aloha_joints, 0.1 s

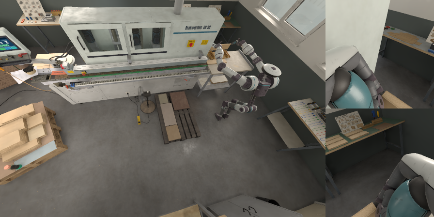R joints 122 9 -71 38 45 -57 94, 1164 -54 1083, 46 48 -75, 70 -71 -2, 0, tips 30 54 100, 26 60 154, 9 54 93. L joints 117 37 -69 55 41 -52 95, 1129 410 1077, 62 -32 -71, -55 -83 -10, 0, tips 30 -55 100, 25 -66 155, 9 -55 93. Torso joints 355. Base. Camera -802 1810 2396, 43 -14 -89, -15 -99 9
[2.042, 0.654, -1.207, 0.960, 0.715, -0.905, 1.651, 0.00, 0.030, -0.055, 0.100, 0.025, -0.066, 0.155, 0.009, -0.055, 0.093, 2.126, 0.164, -1.231, 0.670, 0.784, -0.988, 1.639, 0.00, 0.030, 0.054, 0.100, 0.026, 0.060, 0.154, 0.009, 0.054, 0.093, 0.355, 0.000, 0.000, 0.000]

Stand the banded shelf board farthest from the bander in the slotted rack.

[2.042, 0.639, -1.206, 0.971, 0.725, -0.896, 1.647, 0.00, 0.029, -0.055, 0.100, 0.034, -0.028, 0.135, 0.009, -0.055, 0.093, 2.127, 0.146, -1.229, 0.675, 0.792, -0.980, 1.637, 0.00, 0.029, 0.054, 0.100, 0.032, 0.026, 0.135, 0.009, 0.054, 0.093, 0.355, 0.000, 0.000, 0.000]
